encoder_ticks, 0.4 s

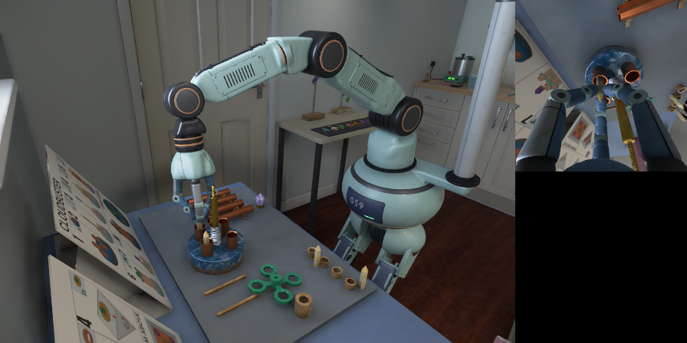R joints 8 47 55 12 71 -141, 640 -42 117, 3 18 -98, -64 76 13, 9, tips 0 -13 146, 11 6 147, -10 6 146. Torso joints 273. Base. Camera 896 515 509, -54 -72 -43, -80 60 1
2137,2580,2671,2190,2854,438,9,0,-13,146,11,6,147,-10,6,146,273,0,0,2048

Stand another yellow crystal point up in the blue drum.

2137,2586,2680,2191,2839,435,0,0,-9,144,7,3,145,-8,4,145,273,0,0,2048
